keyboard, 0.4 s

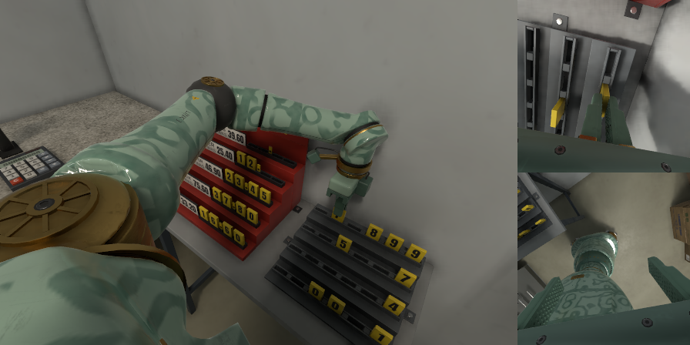R 285 124 -79, 0 100 0, 56 0 -83, 110. L 198 451 426, 0 100 0, 63 0 78, 7. Base. Head 56 38. Camera 551, 0 62 78, 100 0 0

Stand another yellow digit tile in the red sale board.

L> a5 r26 w2 x7
